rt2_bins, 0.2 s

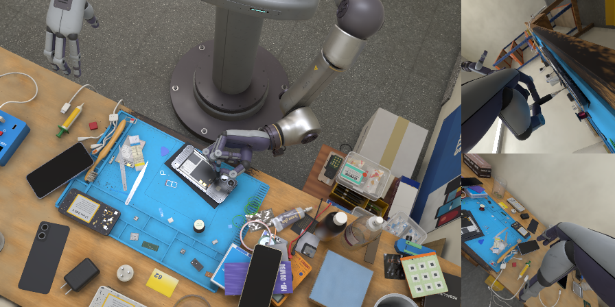R 562 -234 276, 0 0 -100, 100 0 0, 106, tips 16 -12 136, 28 115 137, 6 116 138, -18 116 134. L 692 108 89, 97 -26 -3, 25 96 -7, 0, tips 17 -40 113, 24 -61 114, 6 -32 78, -11 -28 71. Camera 1059 178 1154, -37 -4 -93, -28 96 7

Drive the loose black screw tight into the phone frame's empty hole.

0 128 128 128 128 128 128 0 128 128 128 128 128 128 128 128 128 128 128 128 128 128 131 128 128 128 254 128 128 128 128 128 128 128 128 128 128 128 128
